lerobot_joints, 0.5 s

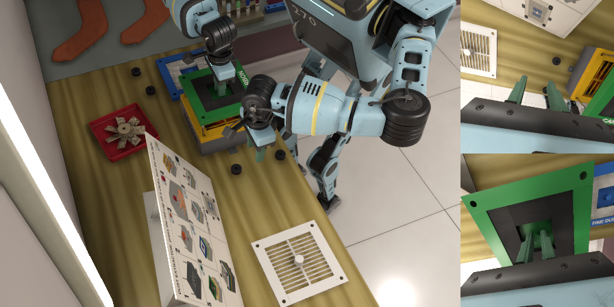R joints 111 25 -86 111 87 -94 104, 427 -63 163, 0 -1 -100, -31 -95 1, 15. L joints 124 38 -99 100 96 -85 43, 509 175 185, 0 0 -100, -32 -95 0, 41. Torso joints 423. Base. Camera 1068 720 1240, -39 -44 -81, -76 65 0
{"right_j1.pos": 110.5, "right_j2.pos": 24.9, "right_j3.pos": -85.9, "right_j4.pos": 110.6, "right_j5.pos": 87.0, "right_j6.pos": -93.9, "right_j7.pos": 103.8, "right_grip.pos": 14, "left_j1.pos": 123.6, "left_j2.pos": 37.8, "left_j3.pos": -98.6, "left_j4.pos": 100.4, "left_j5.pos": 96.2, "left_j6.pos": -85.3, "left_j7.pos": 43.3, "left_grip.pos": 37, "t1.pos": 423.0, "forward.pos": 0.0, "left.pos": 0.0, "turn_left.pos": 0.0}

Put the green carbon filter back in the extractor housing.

{"right_j1.pos": 109.6, "right_j2.pos": 24.9, "right_j3.pos": -86.5, "right_j4.pos": 110.3, "right_j5.pos": 85.7, "right_j6.pos": -93.1, "right_j7.pos": 103.9, "right_grip.pos": 0, "left_j1.pos": 123.6, "left_j2.pos": 37.9, "left_j3.pos": -98.6, "left_j4.pos": 100.5, "left_j5.pos": 96.2, "left_j6.pos": -85.2, "left_j7.pos": 43.3, "left_grip.pos": 37, "t1.pos": 423.1, "forward.pos": 0.0, "left.pos": 0.2, "turn_left.pos": 0.0}
